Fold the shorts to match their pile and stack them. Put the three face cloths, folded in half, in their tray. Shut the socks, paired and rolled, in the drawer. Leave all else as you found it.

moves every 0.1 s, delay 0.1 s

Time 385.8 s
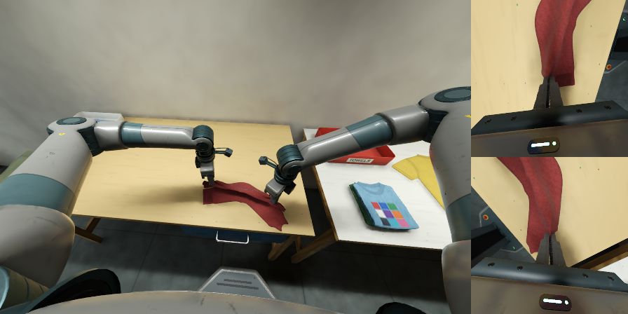C548 R541656325500600500573500569005e615550322 L473656348500600500512500401004e391574332 E505548

R500518479 L500518480
R500520478 L500520478
R500518479 L500519479
R500513485 L500513484
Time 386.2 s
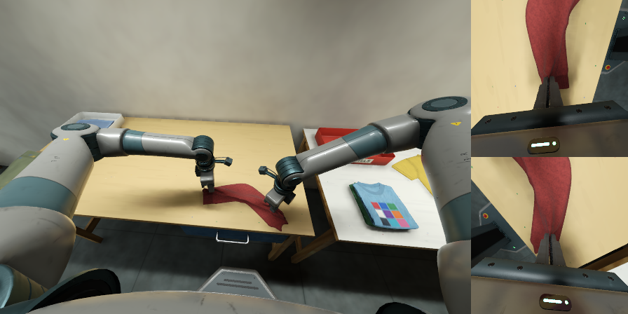C548 R541662318500600500573500569005e615556322 L473663341500600500512500401004e390579331 E505548

R500507492
R500502496
hold
hold
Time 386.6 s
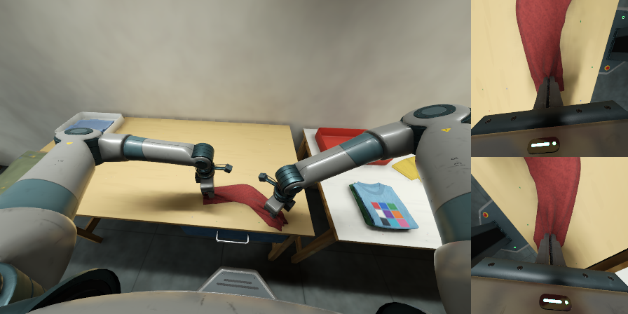C548 R540665316500600500573500569005e615558322 L473665339500600500512500401004e390580330 E505548

hold
R500501499500500500515 L500501499500500500516
R500503499500500500540 L500503499500500500540
L500503499500500499536
hold
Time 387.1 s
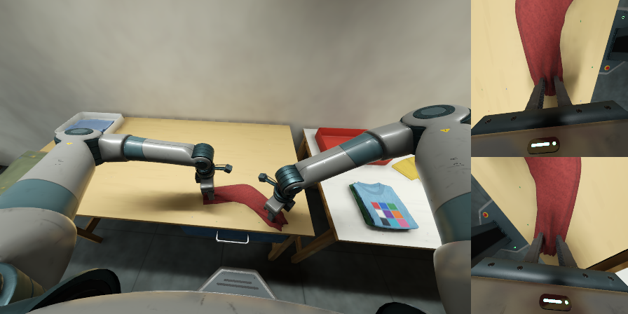C548 R540666316500600500573500569045e615558322 L473666339500600500512500401045e390581330 E505548

hold
R500500499 L500499499500500500497
hold
L500499499500500500509
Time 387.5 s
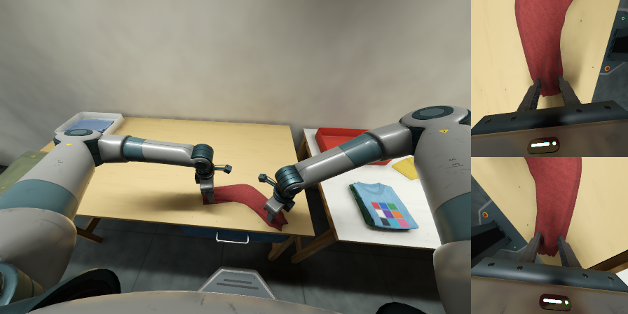C548 R540666316500600500573500569045e615559322 L473666339500600500512500401042e390581330 E505548

hold
R500499499500500500520 L500500499500500500520
hold
hold
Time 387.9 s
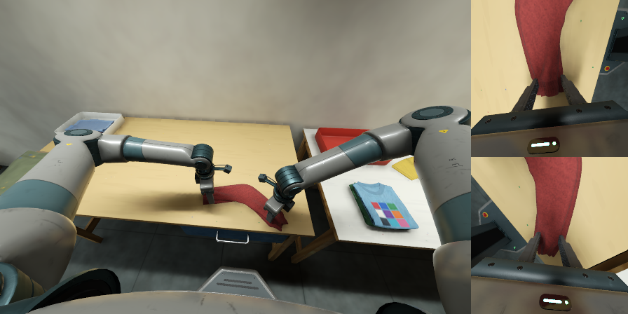C548 R540666316500600500573500569065e615559322 L472666339500600500512500401064e390581330 E505548

L500499499
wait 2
R500496499 L500495499
R500478499e503482499 L500478500e500485504
R500461499500499500496e505468498 L500460500500500500496e500485503
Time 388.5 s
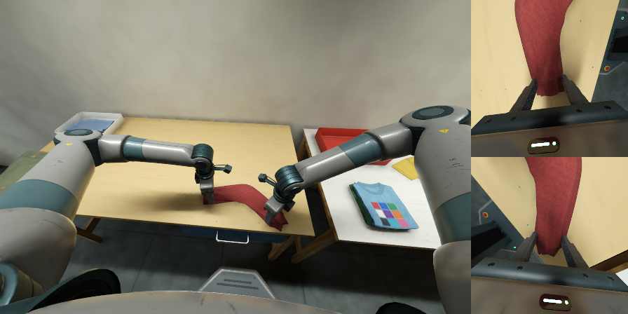C548 R540665315500600500573500569065e615557322 L472665338500600500512500401064e390580330 E505548

R500461500500493500500e503466498 L498457499e496475504
R500475500500486500496e500475500 L495466498500500500496e496477503
R499488500500481500500 L493477499e494481501
R499494500500478500500 L493482500500500500496
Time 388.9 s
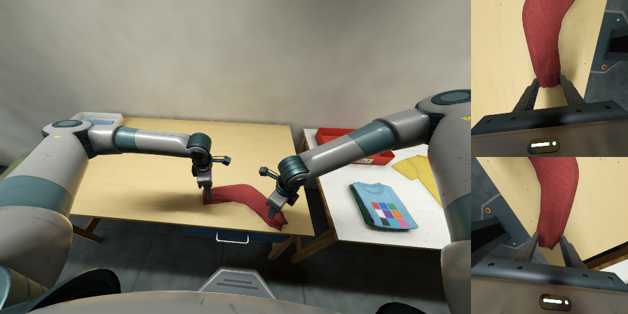C548 R540655316500600500564500577057e615548322 L471653339500600500512500401056e388572331 E505548

R499495501500477500500 L492483500
R499495500500477500500 L492483499500500500496
R499495500500478500500 L492482499
R499495500500478500497 L493483499500500500496
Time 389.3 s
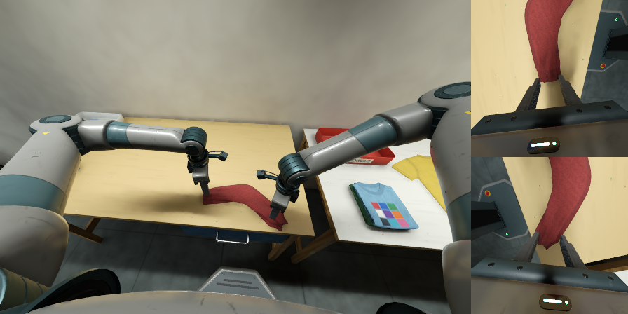C548 R540653316500600500542500591057e614545322 L469647339501600500512500401048e385569330 E505548

R500495500500477500500e494488502 L493483499
R500495501500477500500 L493483499
R499495501500477500500 L493483499
R499495501500478500500 L492483499
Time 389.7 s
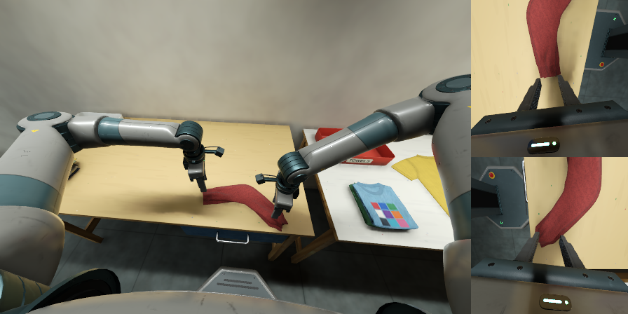C548 R540652317500600500516500599054e612542323 L466642339501600500512500401044e382566329 E505548

R500496500500478500500 L492483499
R500496500500478500500 L493483499
R499495500500477500500e501499499 L493483499
R499495500500477500500e505505498 L493483499
